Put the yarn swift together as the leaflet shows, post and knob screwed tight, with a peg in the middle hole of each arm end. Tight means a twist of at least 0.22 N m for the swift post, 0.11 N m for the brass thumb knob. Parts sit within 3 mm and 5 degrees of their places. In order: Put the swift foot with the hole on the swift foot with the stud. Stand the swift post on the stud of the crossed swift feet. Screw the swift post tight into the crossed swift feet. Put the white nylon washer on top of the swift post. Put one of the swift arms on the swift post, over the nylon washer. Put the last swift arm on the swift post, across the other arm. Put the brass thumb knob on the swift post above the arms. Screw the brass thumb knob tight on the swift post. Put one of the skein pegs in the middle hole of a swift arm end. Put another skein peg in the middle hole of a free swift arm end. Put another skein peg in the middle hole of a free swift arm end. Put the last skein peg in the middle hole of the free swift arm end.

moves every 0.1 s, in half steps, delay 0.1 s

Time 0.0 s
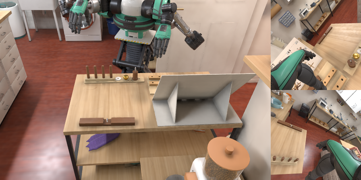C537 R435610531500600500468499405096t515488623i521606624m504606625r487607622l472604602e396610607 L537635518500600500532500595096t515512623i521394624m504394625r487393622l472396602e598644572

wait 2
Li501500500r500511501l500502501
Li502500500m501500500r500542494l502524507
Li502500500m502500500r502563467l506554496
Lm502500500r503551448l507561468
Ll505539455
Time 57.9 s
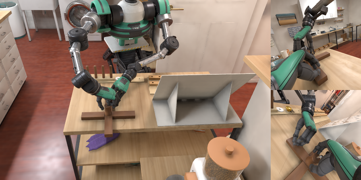C537 R473674446500600500591500541039t515520624i524574626m506574625r490540566l479539559e432620512 L472682470445578469511543590004t516463624i524443625m506443625r490460566l478461559e559653568

hold
R500500497
hold
Rt500504500i500494499m500496500
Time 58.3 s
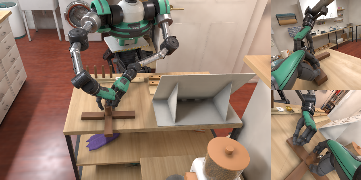C537 R473674446500600500591500541039t515520624i524574626m506574625r490540566l479539559e432620512 L472682470445578469511543590004t516463624i524443625m506443625r490460566l478461559e559653568

R496502496500502500500m500491500
R496502496500504500500t500504500i499494499m500496500
R497502497500506500500t500503500i499496500m500496500
R497500497500510500500t500503500i500496500m500501500
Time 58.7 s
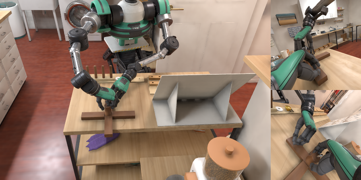C537 R473674446500600500592500538029t515525624i524568625m506569625r490540566l479539559e431621512 L472682470445578469511543590004t516463624i524443625m506443625r490460566l478461559e559653568

R497500497500516500500t500503500i500502500
R497502497500530500500t500504500i500502500
R499502499500560500500t500505499i499496499m500496499r500500499e413494527
R499502501500584500500t501518494i498488497m500489496r500500497l500500498
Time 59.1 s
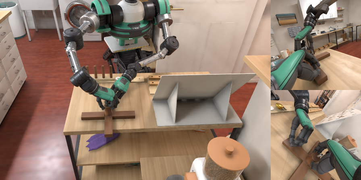C537 R473674445500600500598500521027t515528624i524570625m506570625r490540566l479539559e425621514 L472682470445578469511543590004t516463624i524443625m506443625r490460566l478461559e559653568

R500502503500594500500t503530488i498481495m499483494 Lt494514502
R500500500500596500500t505533485i498480494m499483493r500500497l501500497
R501500501499590499500t505532486m499483493r500500497
R501500501499584499500t505530487i497483495m500485494l501501497e464476526
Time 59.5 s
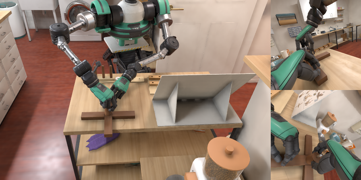C537 R473674446499600500588501453021t514531623i525567625m506566624r490540563l479539557e406618523 L472682470445578469511543590005t515463624i524443625m506443625r490460566l478461559e559653568

R503500500500582500500t505526490i496485496m500487495r500500497
R503500500500580500500t505522492i497487496m500489496l500500498
R503500500499580501500t504519494i497488497m500491497r500501497l500500498
R503502500500588503500t504515495i498490497m500492497l500500498e521508484
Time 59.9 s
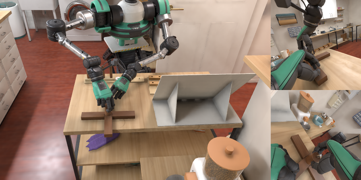C537 R473674446501600500546500411021t514530624i524567625m506566625r490540560l479540554e401614526 L472682470445578469511543590005t515463624i524443625m506443625r490460566l478461559e559653568

R504502499500598503500t504514496i498491498m500493498r500501497l500501498
R504500499499604501500t503513496m500494498r500501498
R503500497499606501500t503514496l500501499
R504500496500606503500t503515496r500501499l500501499e584498456
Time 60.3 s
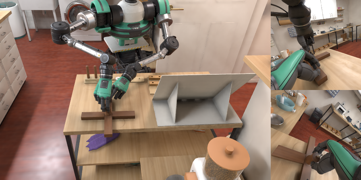C537 R473674446501600500465500406022t514529624i524567625m506566625r490542557l478541552e411616519 L472682470445578469511543590004t515463624i524443625m506443625r490460566l478461559e559653568

R504500496501606504500t504516495m500494498r499501499e595492459 Lt495514503
R504500496500604503500r499501499
R503500497500604503500e606506471
R501500496501606501500
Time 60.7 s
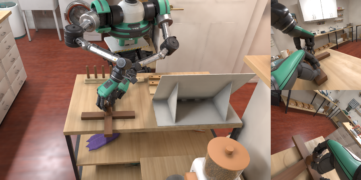C537 R474674446501600499414500449022t514529624i524567625m506566625r490542556l478541551e426616513 L472682470445578469511543590004t515462624i524443625m506443625r490460566l478461559e559653568

R501500496501604501500
R501500499501574501500 Lt495514502
R501500499501532501500
Rt505517495i499490497m500493498r500501500
